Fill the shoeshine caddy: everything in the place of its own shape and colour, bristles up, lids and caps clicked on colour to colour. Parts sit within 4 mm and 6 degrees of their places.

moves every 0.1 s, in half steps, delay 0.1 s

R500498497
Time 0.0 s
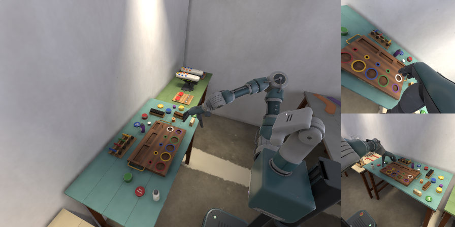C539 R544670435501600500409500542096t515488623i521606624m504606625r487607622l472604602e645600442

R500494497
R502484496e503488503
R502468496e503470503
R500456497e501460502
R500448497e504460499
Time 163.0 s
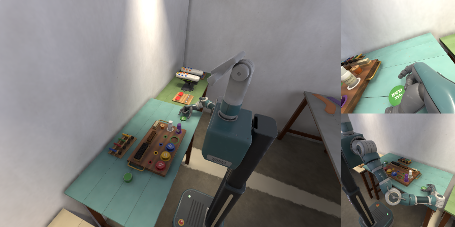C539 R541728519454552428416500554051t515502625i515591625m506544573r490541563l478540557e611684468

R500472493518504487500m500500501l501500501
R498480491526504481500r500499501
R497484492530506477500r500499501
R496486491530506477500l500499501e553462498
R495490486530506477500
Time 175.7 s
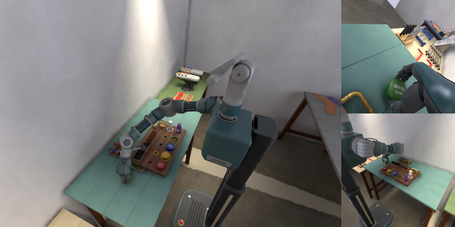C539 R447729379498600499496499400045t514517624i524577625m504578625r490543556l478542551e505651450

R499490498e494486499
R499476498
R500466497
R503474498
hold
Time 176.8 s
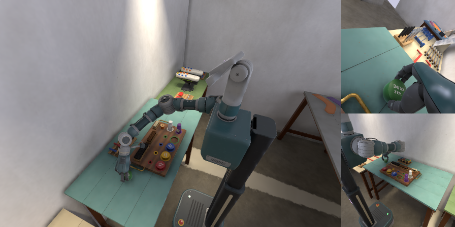C539 R447724379499600500496500400046t515517625i524577625m504578625r490543556l478542551e504647451

R524446525500492500500t503541486i498479495m502480494
R543444540500488500500t503539487i497480496m501481494e520460557
R558450557500488500500t503537488i497481496e533462570
R566464565502486499500t503536489m500481495e542470573
R570476570502486499500t503535489i498482496e547480570
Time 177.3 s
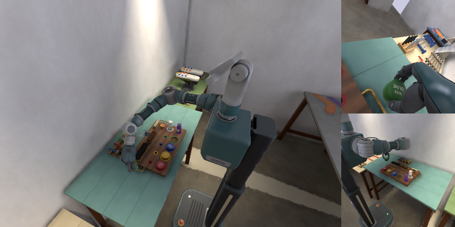C539 R457711389499600500505500400046t514517624i525577625m505579625r490543556l478542551e509638464

R571482572502486499500t503534490m501482495e553484568
R571488572500486500500e558488564
R571492572500486500500
R571496572502486499500t504533491i497483497m500482495
R571498572502486499500
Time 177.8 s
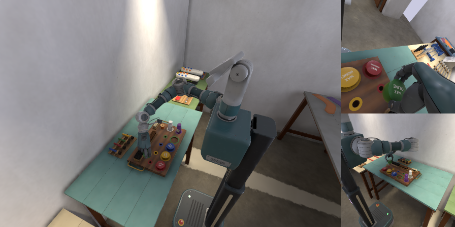C539 R476707409498600500518500402046t514517624i526577625m506579626r490543556l478542551e525634482

R570502570500486497500e570494547
R573502570500486497500e567492540
R571502572502486499500e574490539
R571504572502486499500e576490535
R570506570502486499500
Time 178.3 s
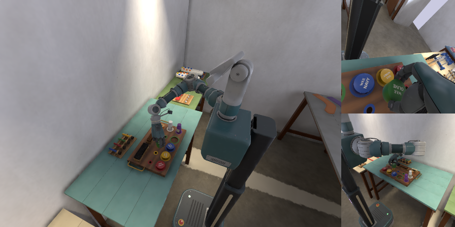C539 R496707430499600500531500405046t515517624i525577625m506579626r490543556l478542551e545632495

R570508570502486499500
R570514570502486499500
R568518567502486499500
R555526554502488499500e549498508
R538530537502490499500
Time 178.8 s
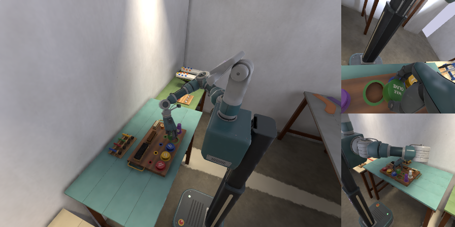C539 R514711449499600500543501410046t515517624i525577625m506579626r490543556l478542551e566631501

R518520517
Rt505533491
R500498497500500500500
R500498497
hold
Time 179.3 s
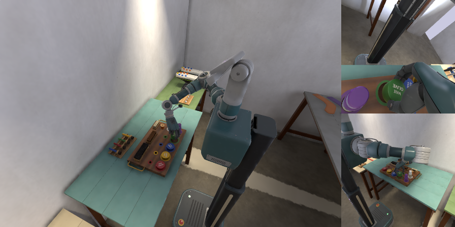C539 R518714452500600500546500411046t517516625i525577625m506578625r490543556l478542551e569631502

R502502496
R505516494497500500500
R507530492494500502500
R505528494t501533491m500483495
R504518495
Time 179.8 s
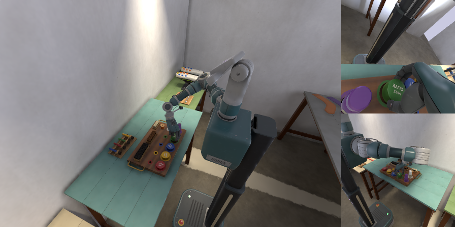C539 R519719452499600498546498411046t517516625i525577625m506578625r490543556l478542551e569633502

R502514496500500500500
R500514497
R500516497
R502514499
R502508499
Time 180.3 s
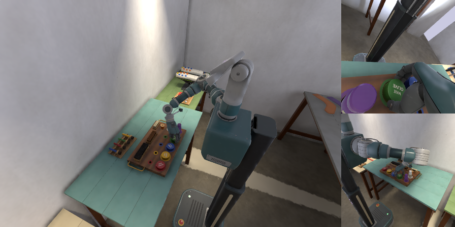C539 R519723451499600497546498411046t516516625i525577625m505578625r490543556l478542551e568635501

R500502497
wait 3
Rt500525495i498487498m500487497
Rt500509499i499496500m500495499
R500500497500498500500t500499500i500501500m500501500
Ri500502500
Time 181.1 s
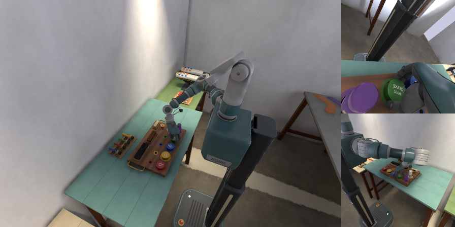C539 R519724451499600497546498411047t516515625i525577626m505578625r490543556l478542551e568636501

Rt500499500i500502500m500502500
R502496499t500499500i500502500m500502500
R502478499t500494500i500505500m500506500r500499501l500499501
R496460495500502500500t499489500i499510500m501510500r500499502
R470452490501510504500m501510500r500498506l500499504e500480503
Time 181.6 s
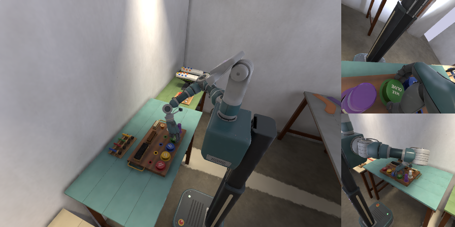C539 R519721451499600497547498412057t516511625i525582626m505584626r490543556l478541551e568635501

R439454486502518509500t499495500m501505500r500499504e483480500
R417460480500524510500m501500500r500499507l501499506e468486497
R409466476498528511500m500498500r500499505
R405470476500528513500l501499504
R408470477501528514500
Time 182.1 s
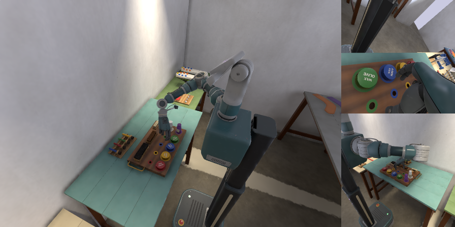C539 R499710447490600498528501404071t515504625i524590626m506590626r490540565l478539558e563632501

R405472476501528514500r500500501
R405474476501528514500e456492488
R405474476501528514500
R405474476501528514500
R404474475501530514500
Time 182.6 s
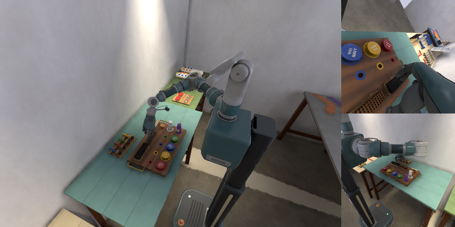C539 R472703442478598503502504400071t515504625i524590626m506589626r490540566l479539559e550630497

R404476475501528514500e448492477
R405476474501528514500e445488474
R405478474501528514500e446486471
R405480476501528514500e445490466
R408482477500528513500e445492464
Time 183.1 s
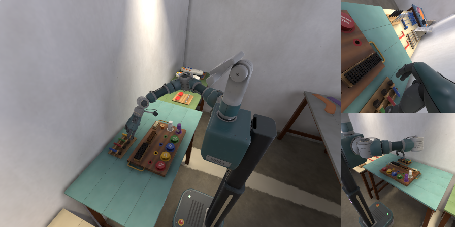C539 R445697436468594511475503403071t515504625i524590626m506589626r490540566l479539559e535628490

R419490478500524513500e451494464
R437498482500518510500e458496467
R467498490502510506500e474498479
R494502495
hold
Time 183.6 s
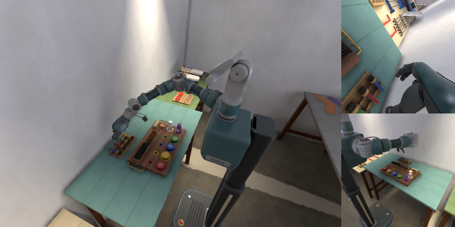C539 R428695432464592517459501409071t515504625i524590626m506589626r490540566l479539559e523625482

hold
hold
R500490497e499494498
R500472497e499476498
R502456496e499460498
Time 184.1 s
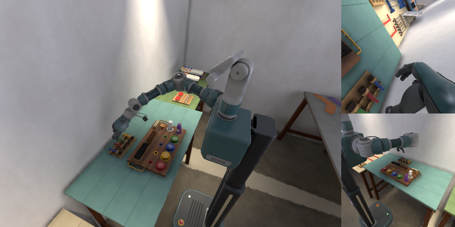C539 R428694433463591517459500409071t515504625i524590626m506589626r490540566l479539559e523625482

R503450498e500454500
R503448498e502454499
R500450497e502458499
R500460497e499464498
R502478496e499478498
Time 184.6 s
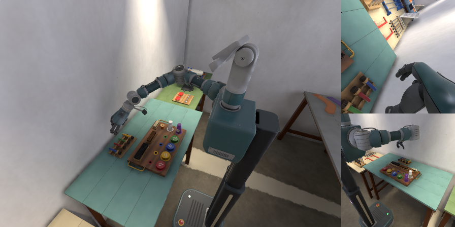C539 R428681433463591517459500409071t515504625i524590626m506589626r490540566l479539559e523612482

hold
hold
hold
hold
hold
R500516500t500504500i499496500m500494500
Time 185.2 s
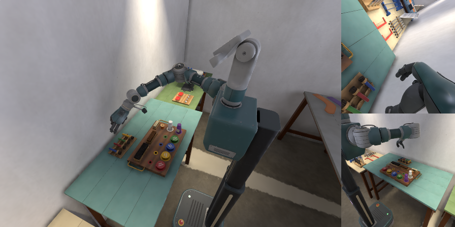C539 R428679433463591517459500409071t515504625i524590626m506589626r490540566l479539559e523609482

R500536503t500509500i499490500m500489500
R498558504t500510500i500489500m500488500
R495572506t500510500i500489500m500488500
R493584508t500509500i500489500m500494500e495560484
R494590509t500509500i500494500m500494500e494564479
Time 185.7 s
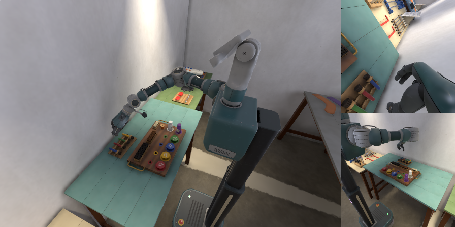C539 R428691434463592517459501409049t515513625i524578626m506577626r490540566l479539559e522617480

R497594510t500499499i500498499m500498499e494568475
R497590510t500507499i500495499m500493499r500500499l500500499
R498576507t500502500i500498500m500499500r500500501l500500501
R500560503t500507499i500498500m500498499r500500499l501500500
R500534500t501517496i499492498m500493497r500500498l500500498
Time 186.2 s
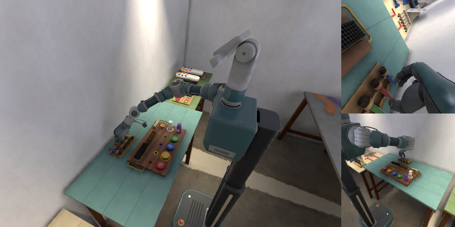C539 R426715437463592517460500409032t515522624i524569625m506569625r490540566l479539559e522634474

Rt500501500i500501500m500501500r500499500l501500500
Rr500500501l500500501
Rt499491502
hold
hold
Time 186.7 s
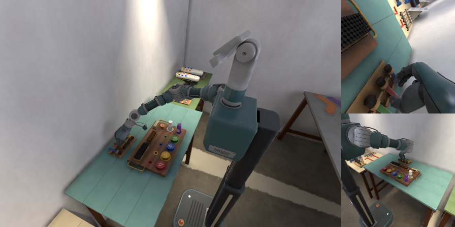C539 R426719437463591517460500409030t515525624i524570625m506570625r490540566l479539559e522638472

R502496496
hold
R500496497
hold
hold
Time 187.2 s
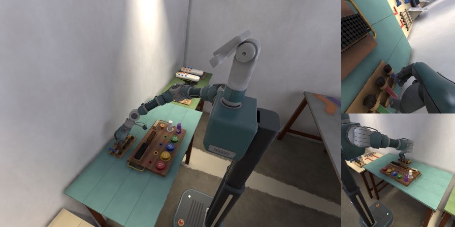C539 R426719437463591517460500409032t515523624i524570625m506570625r490540566l479539560e522638472

R502498496
R512500489500498500500
R528506474
R530514473500498500500
R518522484
R507532492e499524486
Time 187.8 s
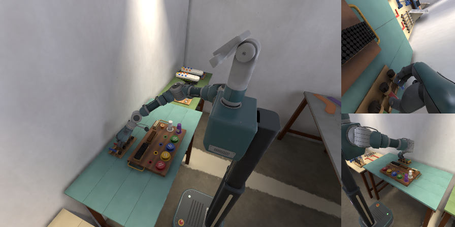C539 R429720434463591516461500408032t515523624i524570625m506570625r490540566l479539560e523638474

R502538496e497530480
R500532497e498526481
R502514499
R503500498500500500500
hold
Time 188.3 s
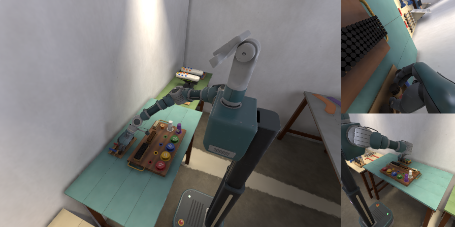C539 R430728433463591516461500408032t515523624i524570625m506570625r490540566l479539560e523643470

hold
R500498497t500505500i500495500m500496500
Ri500490500
Rt500505500i500495500m500496500
Rt500504500i500495500m500496500
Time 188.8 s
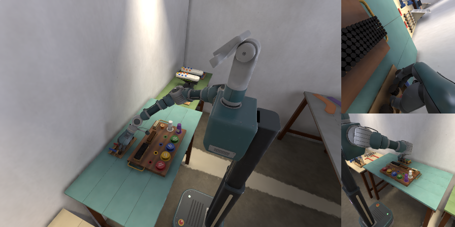C539 R430728433463592516461500408024t515527624i524565626m506567625r490540566l479539560e523643470

Rt500501500i500501500m500496500
Rt500499500m500496500
Rt500504499i500497499m500500499
Rt501510498i499494499m500498499r500500497l500500498
Rt501508498i499495499l501500497
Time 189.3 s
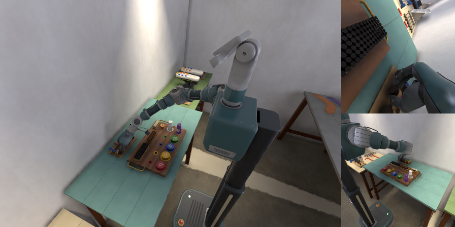C539 R430728433463592516461500408020t515528624i524564625m506564625r490540566l479539560e523643470

Rt501508498i499495499m500497499r500500497
R502488496t501508498i499494498r500500497l501501497
R502468496t501509498i499493498m500496499r500500497
R504450495495500494500t501509498r500500497l500500498
R508442491490502480500t501510497i499493498r500500497l500500498
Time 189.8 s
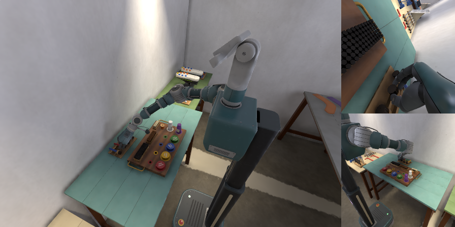C539 R430724433464592515461500408016t515531624i524563625m506561624r490540561l479540555e523640472

R516442488484502469500i499492498l500500498
R522446483482502466500t501510498r500501497l500501498e486470501
R530454480482504466500t502509498m500498499l500501498
R535458476482504466500t502510497i499491497m500497499
R538464474482502466500r500501499l500501499
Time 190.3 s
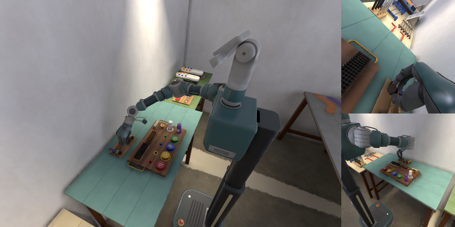C539 R437710429491600502458498409015t514532624i524563626m506561624r490541558l479541552e521632474

R538468474484502465500t503512497i498490497m500496499l500501499
R540470473484504465500t503513497r499501499
R541470472482504466500r499501499
R542474473482502466500e496496495
R544478475482502466500i499489496r500501499e492498493
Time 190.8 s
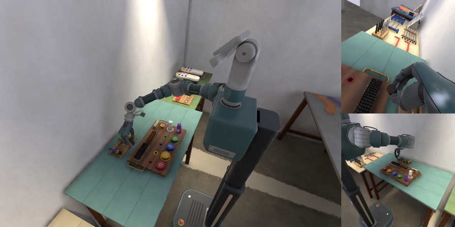C539 R449702422523596485454497411013t514533624i524562626m506559624r490542556l478542551e520630474

R542480473482502466500t503509498i499491498m500499500
R544482472482504466500t503506499i499493499m500501501
R546482471482504466500t503505499m500502501r500500501
R546484471485502466500t502503499i499494498l501499501
R546486471485502466500t502503499r500499503l501499502
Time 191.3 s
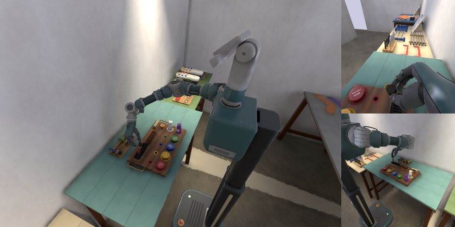C539 R461696414550581469450497413014t515532624i524562626m506559625r490543556l478542551e520631474

R547490470482504466500l501499503
R548498471482504466500t502504499i499496499r500499503e514540495
R548508471482502466500l500499502e513548488
R542522473482502466500t502505499e513556478
R530540480483504468500i499495499e507564462
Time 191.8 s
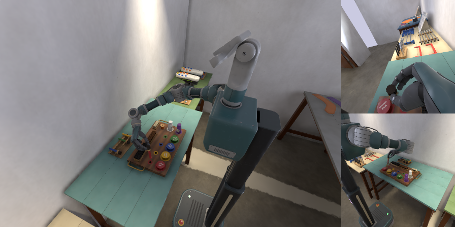C539 R475695407571555456447500415015t515531625i524562626m506560625r490541560l479540554e523639473

R518540487486504475500e501554462
R507520492493502488500e498528477
hold
Rt502504499i499496498
R503500498t501503499m500501500r500500501l501500501
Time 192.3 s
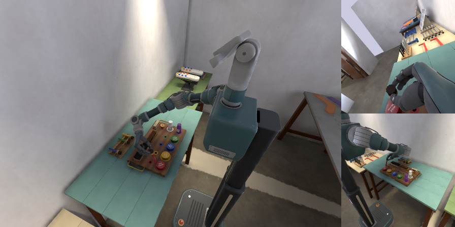C539 R478700404577540450446501416015t515531625i524562626m506560625r490541560l478540555e524649467

Rr500500502
Rt501505499m500500499
Rt502510498i499494499m500498499r500500499
Rt502511497i499493498m500497499r500500497l500501498
R500500497
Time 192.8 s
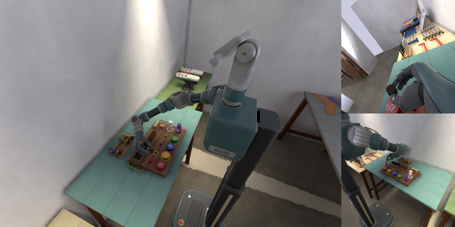C539 R478701404577540450446501416014t515532624i524562626m506560624r490541561l479540556e525649467

Ri499491498r500501497l500501498
R502500499t502507498r500501497l500501498
R502500499l500501498
Rt502505499i499493498
R500500497501500502500t502504500i499494498m500502501r499500500
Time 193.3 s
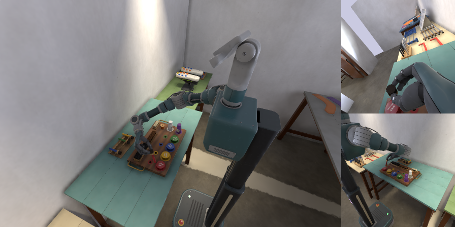C539 R478701405577540451446501416013t515532624i524562626m506558624r490542557l478541552e524650467

R498500497510500510500t502503500i499495498r500500502l501499501
R495500496520500520500t502504499l501499502
R493500498524500525500r500499503l501499503
R494502499524500525500t501504499i499497499m500501500r500499503
R493502498524500525500l500499502
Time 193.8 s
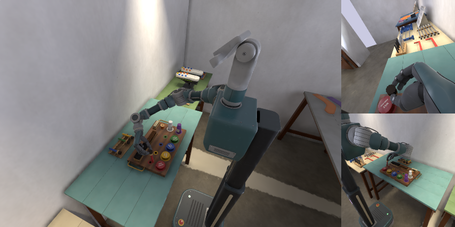C539 R476702405570557457446504416015t515530625i524561626m506560625r490541560l479540554e525646471

R495502496522500523500t501505499i499496499
R498500497514500515500i499495499m500499500
Rt502506499
Rr500500499l500501499
Rt502505499
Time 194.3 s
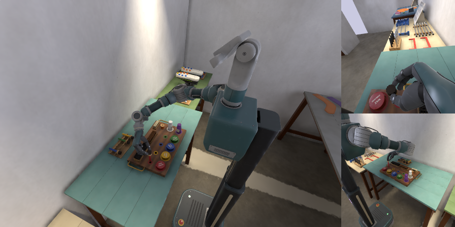C539 R475703405562571466445508417015t515531625i524561626m506560625r490541561l478540556e527641475

hold
R502504496502500499500t501503499i499496498m500501500l501500500e493494498
R501508494503502498500t500503499i500500499r500500501l501499501
R499512496503500498500t499498501i501504501m500501501r500500504l500500503
R500514497502500499500t499498501
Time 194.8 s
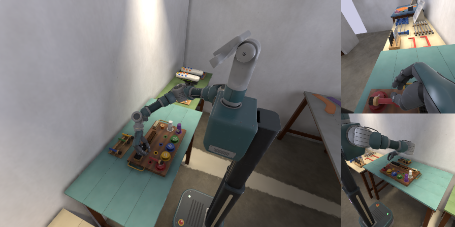C539 R475704405562571466444509417010t516535624i523558624m506560625r490541561l479540555e526641475

R502514496l500500503
R502514499r500500502
R502516499
R500516497
Rr500499501l500499501
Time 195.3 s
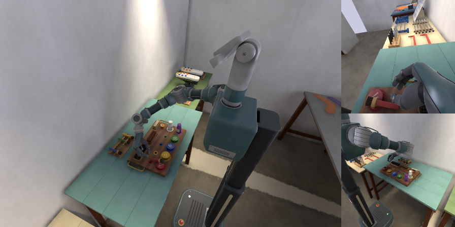C539 R475708405562570466445510417014t515532625i524561626m506561626r490541565l478540559e525643473

R502502496
hold
hold
R513496498504498509500t500498500i500502500m500502500
R525492496509496518500t500493500i500507500m500508500
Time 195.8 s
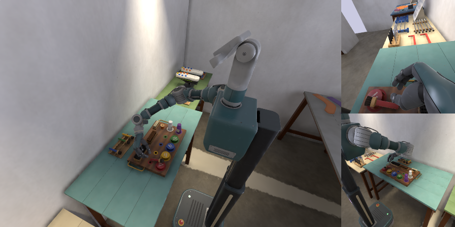C539 R475709405562571467445510417014t515532625i524561626m506561626r490540566l478539560e525643473

R529492496512494526500t500491500i500509500m500509500l501500500
R531492494513492530500
R528492494514492532500e522468533
R528492494515492534500e520468530
R528492494515492534500m500501500e523472528
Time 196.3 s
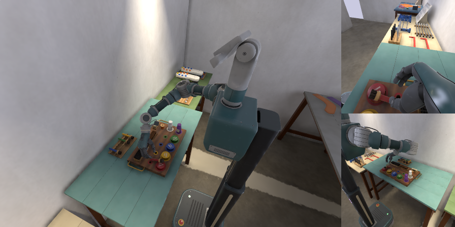C539 R482708404543588479448505415031t515524625i524570626m506570626r490540566l479539560e532637481

R531494494514492532500e525476526
R529494496514492532500e521472524
R531496494514492532500
R530498493514492532500
R530502493514492532500
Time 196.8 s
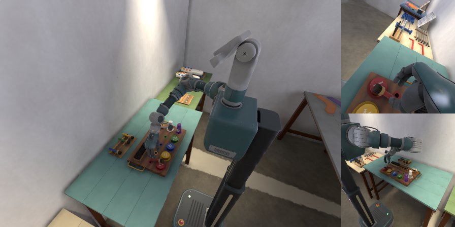C539 R489707404514599494454501411032t515523625i524570626m506571626r490540566l479539560e538630488

R526508495514492532500
R521512494513492530500
R512508496508496521500
hold
hold
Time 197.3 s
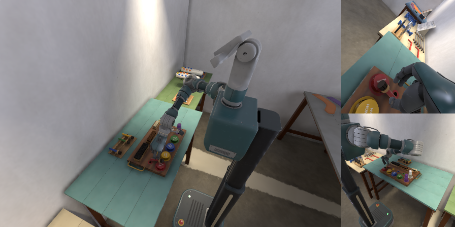C539 R493709404490599504459499409032t515523625i524570626m506571626r490540566l479539560e544633491

hold
R515504484500498497500
R528508471
R523518478500500497500
R510528490
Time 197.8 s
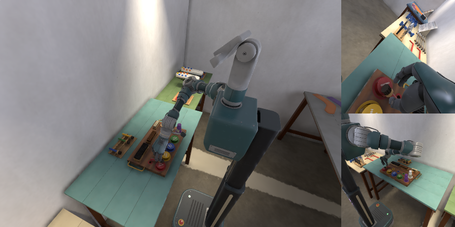C539 R496710400492600504460500409032t515523625i524570626m506571626r490540566l479539560e544635490

R502536496
R500536497
R502522499
hold
R500500497
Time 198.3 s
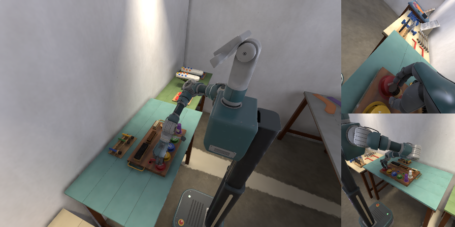C539 R497718400492600504460500409032t515523625i524570626m506571626r490540566l479539560e544640488

hold
hold
R500502497
R501502494
R502502496
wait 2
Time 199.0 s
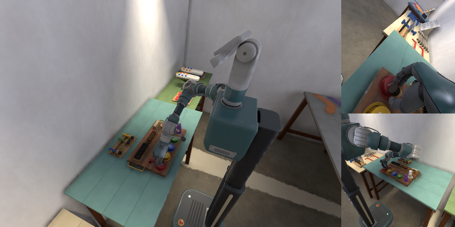C539 R497718400492600504459500409032t515523625i524570626m506571626r490540566l479539560e544640488

R502498499t500506500i500493500m500494500
R502494499
R502478499t500506500i499493500m500494500
R502464499499500498500t500505500i499495500m500494500e494472509
R494464499494500489500t500505499i499496499m500498499
R488470501489502478500t501510497i499494498m500496498r500500497l500500498
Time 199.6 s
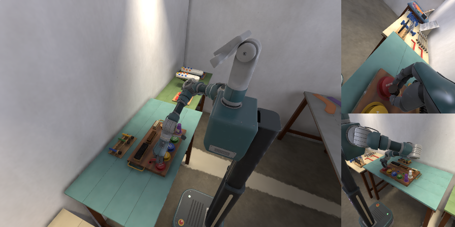C539 R497714400493600503459500409021t515528625i524564626m506564626r490540566l479539560e544637489

R481476502486504471500t502515495i499492497m500496497
R480480503484504469500r500500497l501500497
R478482501484504469500t502515496i499490497m499494498r500500497l501501497
R480484503483504468500r500500497
R480484503482504469500r500500497l500500498
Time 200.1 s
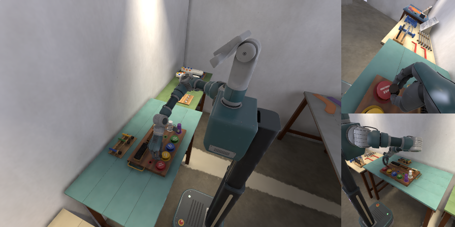C539 R493708401517598491457499410018t515530624i524564626m506562624r490540563l479539556e537628488

R478486501482506469500r500500497l500500498
R477488502483506468500e485520484
R477488502484504469500m500495498r500501497l500501498
R477488502484504469500
R478490504483504468500
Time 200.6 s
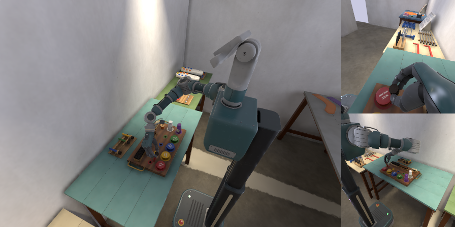C539 R487704402544586474452498412017t515530624i524563626m506562625r491540559l479540553e534633485

R478490504483504470500r499501499l500501499
R477490502483504470500
R477494502484504469500
R477496502484504469500i498490497m500496499r500501499l500501499
R480502503484504469500
